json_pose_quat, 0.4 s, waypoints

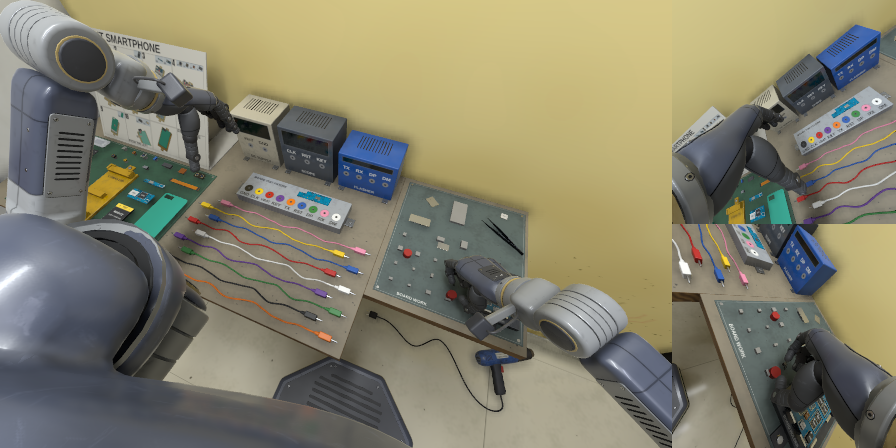R 377 -131 27, 2 2 -100, 79 61 3, 14, tips 17 27 106, 18 67 107, 6 44 74, -10 40 66, -21 39 60. L 390 392 236, 0 0 -100, -100 0 0, 96, tips 15 12 123, 21 -106 124, 4 -106 125, -13 -107 122, -28 -104 102. Base. Camera 98 27 571, 52 21 -83, 37 -93 0
{"right": {"position": [0.377, -0.131, 0.027], "rotation": [0.006, 0.440, 0.898, 0.013], "gripper": 0.014, "thumb": [0.017, 0.027, 0.106], "index": [0.018, 0.067, 0.107], "middle": [0.006, 0.044, 0.074], "ring": [-0.010, 0.040, 0.066], "little": [-0.021, 0.039, 0.060]}, "left": {"position": [0.390, 0.392, 0.236], "rotation": [0.001, 0.707, -0.707, 0.000], "gripper": 0.096, "thumb": [0.015, 0.012, 0.123], "index": [0.021, -0.106, 0.124], "middle": [0.004, -0.106, 0.125], "ring": [-0.013, -0.107, 0.122], "little": [-0.028, -0.104, 0.102]}, "base": [0.000, 0.000, 0.000]}

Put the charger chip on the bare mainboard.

{"right": {"position": [0.378, -0.130, 0.003], "rotation": [0.005, 0.440, 0.898, 0.012], "index": [0.017, 0.066, 0.107], "middle": [0.007, 0.044, 0.073]}}
